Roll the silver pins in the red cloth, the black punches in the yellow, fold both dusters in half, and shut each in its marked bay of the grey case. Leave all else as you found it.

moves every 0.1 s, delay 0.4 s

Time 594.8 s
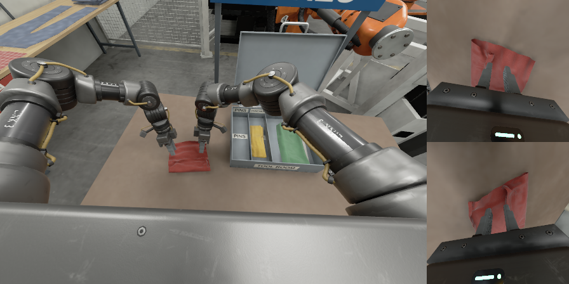C558 R486659337482594471507472404026e543561325 L452658334516595473494528596028e398558325 E502558

R501507517510488502500 L497507520510500501500e500500500
R500506516510488502500 L498506519510500500500
R500504510506493501500 L499503511507500500500
hold
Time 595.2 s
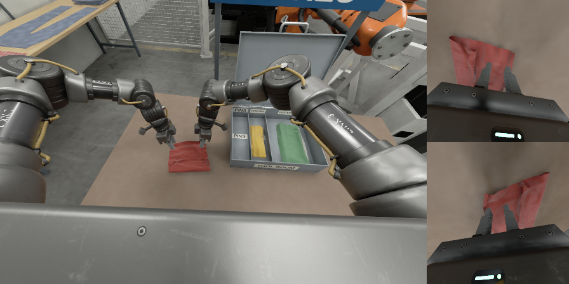C558 R486659345480597487517491402027e546558326 L451659343515599492493509599028e395557324 E502558

R500500499501500500500 L500500500
R500500499
hold
hold
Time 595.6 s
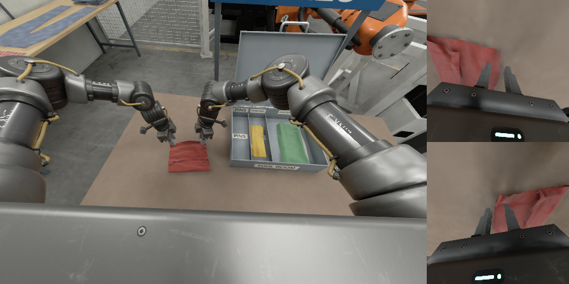C558 R486660349480598494528500404029e546558326 L450660348514599501493500600028e395557324 E502558

hold
R500503499500505499497 L500503498500498500497
R499506499500511499496 L500506497500497500496
R499508498500513499500 L500508496499496500500
R499508498500513498500 L500508497499496500500
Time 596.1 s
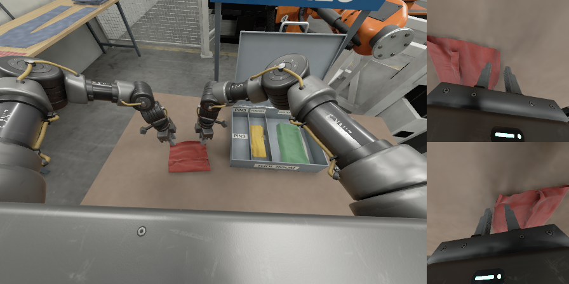C558 R486660349479598495528501404029e546558326 L450660348514599501493500600028e395557324 E502558

R499508498499513498500 L500508497500496501500
R499507499500513499500 L500507497500496501500
R499506499500511499500 L500506497500497500500
R500506499500509499497 L501506498500498500497
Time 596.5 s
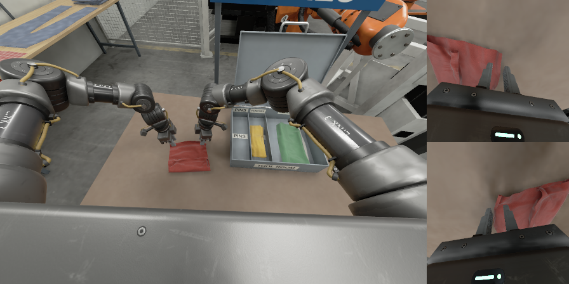C558 R485663349480598498513500401025e546561326 L450663347514599501489500599024e395560324 E502558

R499505499500505499500 L500505498500498500500
R499504499 L500504499
R500504500 L500504500
R501504500 L500504500
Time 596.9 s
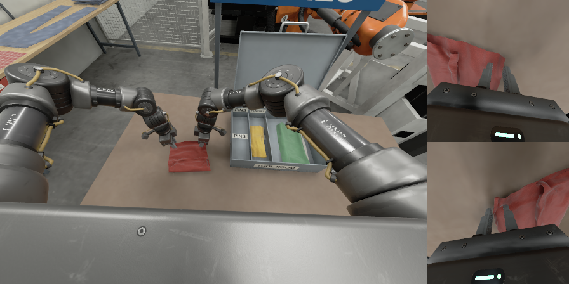C558 R485666348482598500496500400025e545565325 L450666346514599502484500599024e395562323 E502558

hold
hold
R500500500
hold
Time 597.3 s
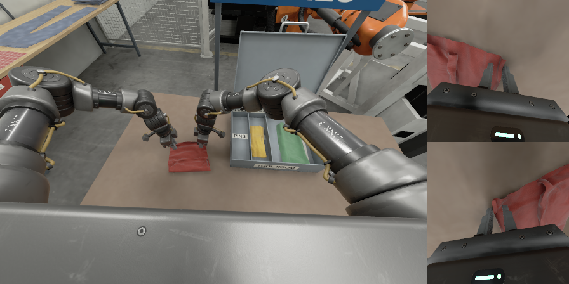C558 R485668348483599501493500400022e544566325 L451668346514599502482500598021e395563323 E502558

hold
R500501500 L500501500
R500502500 L501502500
R500502500 L501503500
R499503500
hold
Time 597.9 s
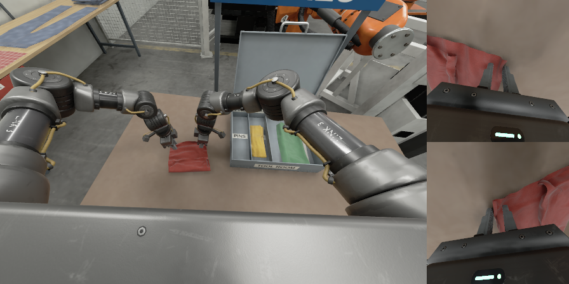C558 R485668348483599501493500400022e544567324 L450668346514599502483500598021e395563323 E502558

R500503500500500500495 L500503500500500500496
R500502499 L500503499
R500503499500500500490 L500503499500500500495
R500503499500500500490 L500503498
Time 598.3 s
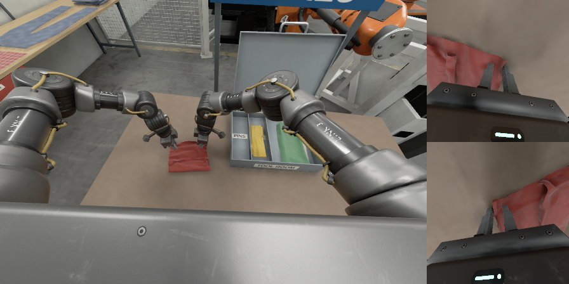C558 R485668348483599501493500400022e543567325 L450668346514599502482500598021e396564324 E502558

R500503499500500500497 L500503498500500500497
R500503499 L500503498
R500503498500500500497 L500503498500500500497
L500503497
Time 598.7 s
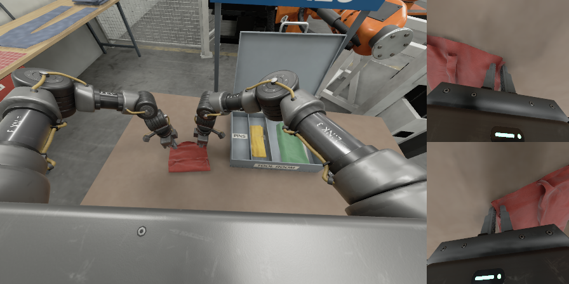C558 R484668348483599501493500400011e544567325 L451668346513599502482500598012e395564324 E502558

R500502498 L500502498500500500495
R500503498 L500503498
R500503498 L500503498
R500503498500500500490
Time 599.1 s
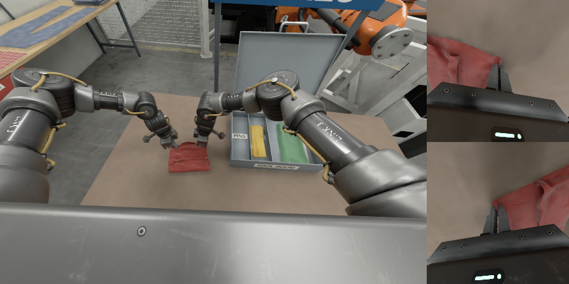C558 R484668347483599501493500400006e544567325 L451668345513599502483500598002e395564324 E502558

hold
hold
hold
R501501499 L499501499
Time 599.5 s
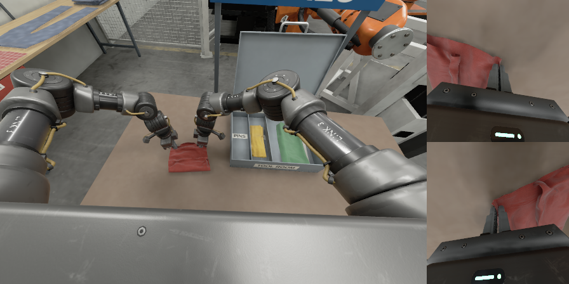C558 R484668347483599501493500400002e544567325 L451668344513599503483500598002e395564324 E502558

R501499499 L499499498499501500500
R501496499 L499497498
R501494498500500501500 L499494497
R501489496501500501500 L500489495502501500500
R501485493502499500500 L501485493503501500500
R502484491503498500500 L502483492503502500500
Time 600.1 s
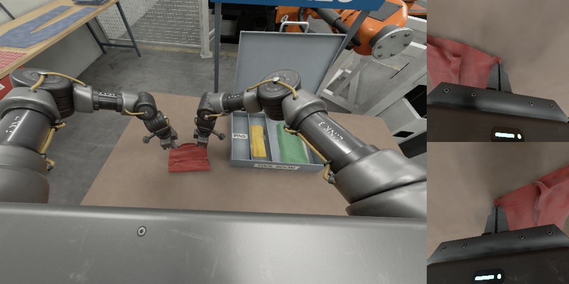C558 R485668346483599501493500400002e545566325 L451668344514599502483501599002e395563323 E502558

R501484491503498500500 L501484492503502500500
R501484491503498500500 L501484491
R501485489503498500500 L501484489503501500500
R502485486503498500500 L501485486504502500500
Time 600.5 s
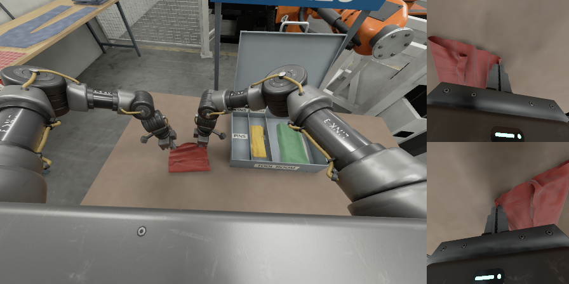C558 R485663344482598503494502400002e549562326 L451663341514599504484498599002e392560322 E502558

R502485483504498499500 L501486484504502501500
R502485483504498499500e500485501 L502486483504501501500e500490500
R502487482504498499500e498485500 L502486482504501501500e500490501
R502488482504498499500 L502487481504502500500e500492499
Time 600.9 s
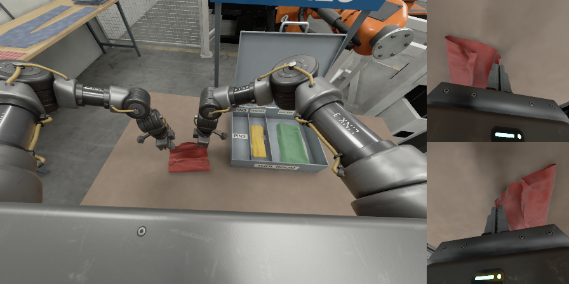C558 R486656339482598507497507400002e552557327 L451656337514599508487493599002e389556321 E502558

R502491480504497499500 L502490481504502500500
R501495479505497499500 L502495480505502501500
R501499478505497499500 L502500479505502501500
R502502478505497499500 L502503478505502501500
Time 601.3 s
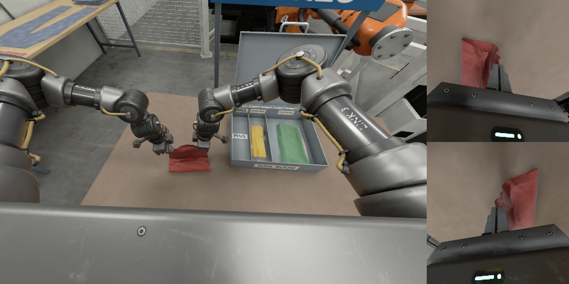C558 R486651332483598513500513401002e551552327 L452650330513598514489487599002e388553321 E502558

R502504479505498498500 L501504478505502501500
R501507481505499499500 L501506481505501501500
R500509483505499499500 L501509484505501501500
R501511486505499500500 L501511486504500500500
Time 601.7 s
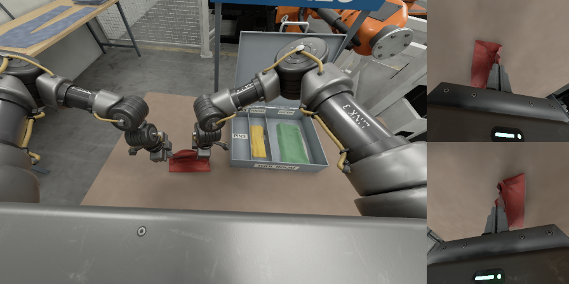C558 R487648324483597519504520402002e548551327 L452649321513597521492480598002e391554322 E502558

R501512488504500500500e490515497 L501512487504500500500
R501513487504500500500e492523496 L501513487505500500500
R501513488505500500500e491522496 L501513488505500501500
R501512490e490515495 L501512491504500501500
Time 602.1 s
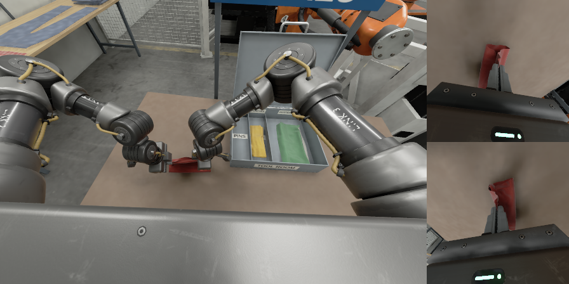C558 R487652316484595526506527404002e542554325 L453652314512595527494473596002e397559325 E502558

R501512492503500500500 L501512492
R501512493502500500500 L500513494502500500500
R500512494502500500500 L500513494502500500500
R500513495502500500500 L500512494502500500500
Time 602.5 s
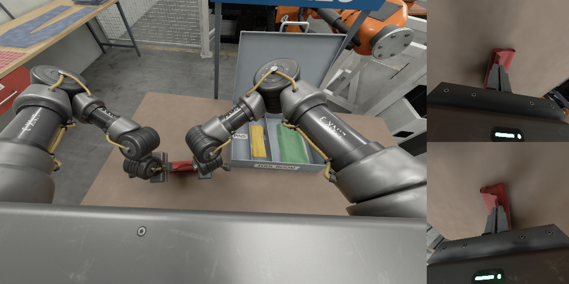C558 R488657311484594531506533406002e539562324 L453657308512594533494467594002e406567327 E502558

R500512495502500500500e499519496 L501511495502500500500
R501507497e502514498 L500507497
Re501505499 L500503499
hold
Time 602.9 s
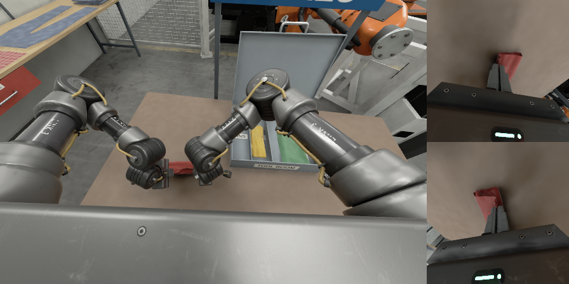C558 R488662308484593534506536407002e536567322 L454662306512593536494465593002e410573327 E502558

hold
hold
hold
R501500497 L500500497
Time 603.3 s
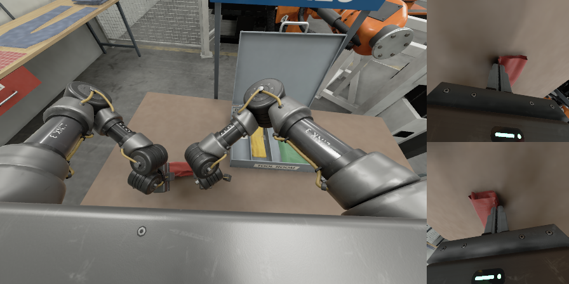C558 R488665307484592535506537407002e536571321 L453665305512592537494463593002e409576326 E502558

R501499494499500500500 L500499494499500500500
R500499492498500500500 L501499492498500500500
R500499492 L501499492
R500499492498500500500 L501499492498500501500
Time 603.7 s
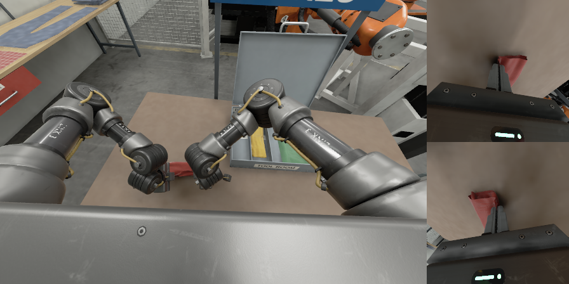C558 R488665307484592535506537407002e536571321 L453665305512592537494463593002e410576326 E502558

R501499492 L501499493
R501499492498500500500 L501499492498500500500
R501499492 L501500492498500500500
R500499493498500500500 L501500492498500500500
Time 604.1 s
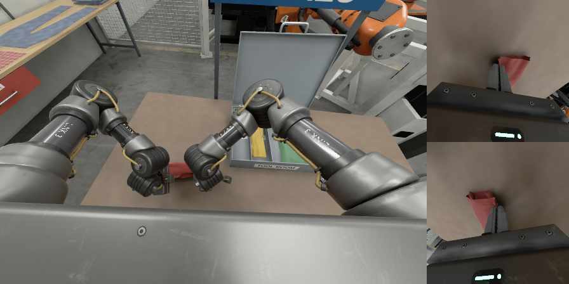C558 R488665304484593533506535406002e535571321 L454665301512593535494465594002e418575328 E502558

R500500493 L501499492
R501500496 L500499495499500500500
hold
hold
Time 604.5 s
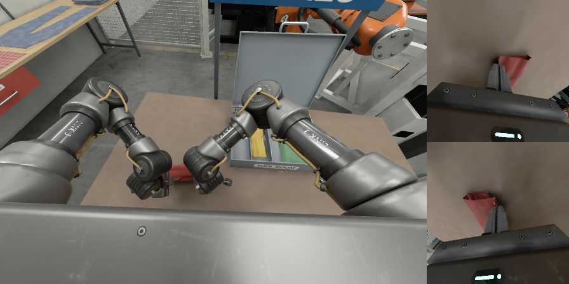C558 R488664301484594531507532406002e535571321 L454664298512594532494468595002e424575329 E502558

hold
hold
hold
hold
